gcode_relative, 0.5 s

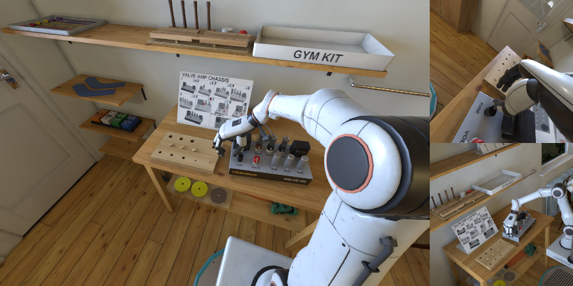R 489 273 100, -1 0 -100, -15 99 0, 34, tips 23 43 175, 33 98 178, 9 98 178, -14 57 94, -31 55 85. Base. Head 19 47. Camera 16 184 680, 64 22 -73, 32 -95 0

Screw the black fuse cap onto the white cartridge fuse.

G91 G1 X2.2 Y-27.1 Z0.1 A-0.1 B-0.1 C6.5 S44.5
M100 (thumb) -1.2 -6.7 1.3
